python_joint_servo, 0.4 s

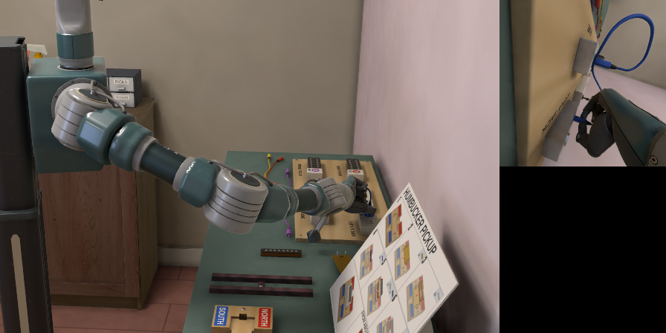R joints 67 36 -88 76 -58 4 57, 734 -39 54, 91 9 -40, -8 100 3, 0, tips 16 36 107, 19 54 109, 7 45 62, -10 44 56, -22 41 51. Torso joints 644. Base. Camera 98 -1476 713, 21 92 -34, 98 -22 2
arm.servo_j([1.172, 0.623, -1.528, 1.320, -1.013, 0.067, 1.001])
arm.gripper.move(0.000)
arm.move_thumb(0.016, 0.036, 0.107)
arm.move_index(0.019, 0.054, 0.109)
arm.move_middle(0.007, 0.045, 0.062)
arm.move_ring(-0.010, 0.044, 0.056)
arm.move_little(-0.022, 0.041, 0.051)
torso.move(0.644)
base.move(0.000, 0.000, 0.000)

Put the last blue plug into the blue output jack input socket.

arm.servo_j([1.178, 0.622, -1.537, 1.322, -1.013, 0.061, 1.006])
arm.move_thumb(0.015, 0.035, 0.107)
arm.move_index(0.018, 0.054, 0.109)
arm.move_little(-0.022, 0.042, 0.050)
